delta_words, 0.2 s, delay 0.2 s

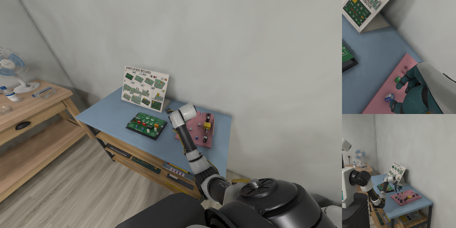R 90 567 518, 0 100 0, 15 0 99, 14, tips 15 27 124, 15 67 126, 6 44 74, -10 40 66, -21 39 60. Base. Head -26 41. Camera 636, 1 68 73, 100 -1 0

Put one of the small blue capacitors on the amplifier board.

R right 3 down 3 away 1 tipaway 0t500500500i499500500m500500500r500500499l500500500 B500500500 E501500
